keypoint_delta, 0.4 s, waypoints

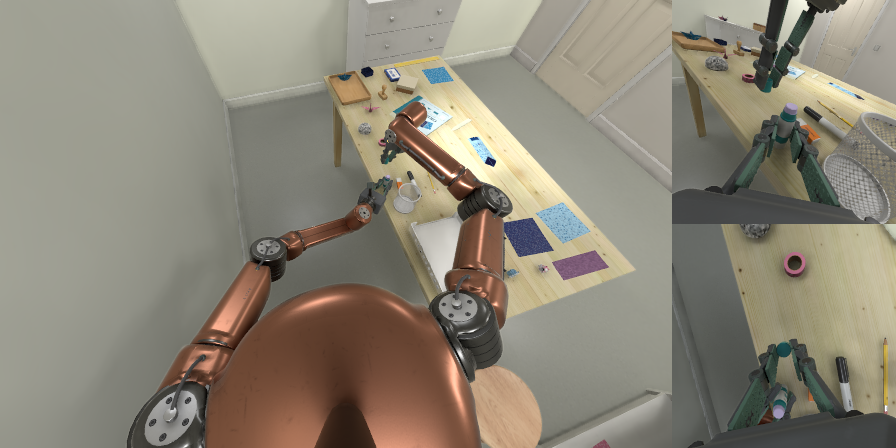R 226 756 698, -8 97 24, 96 0 29, 22. L 220 800 600, 52 29 81, 84 0 -54, 21. Camera 1576, 0 90 44, 100 0 0

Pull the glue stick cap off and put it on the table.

R501532499521499508478499495 L500501500484501510518501488
